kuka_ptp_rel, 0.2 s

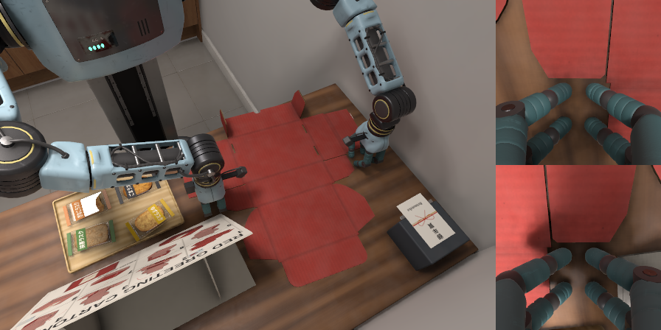R joints 82 6 -110 85 84 -69 94, 413 38 15, 0 0 -100, 98 -21 0, 11, tips 19 -14 131, 19 14 131, -19 14 131, -19 -14 131. L joints 84 60 -113 68 98 -63 -6, 503 462 15, 0 0 -100, -98 21 0, 12, tips 19 14 131, 19 -14 131, -19 -14 131, -19 14 131. Torso joints 690. Base. Camera 732 -71 774, -42 28 -87, 52 86 3

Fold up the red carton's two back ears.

R: PTP_REL {A1 -0.12, A2 -1.09, A3 0.14, A4 -1.35, A5 0.41, A6 -0.15, A7 -0.34}
R: GRIP(11.6)
L: PTP_REL {A1 0.08, A2 -0.02, A3 0.03, A4 0.81, A5 -0.39, A6 -0.03, A7 0.91}
L: GRIP(11.7)
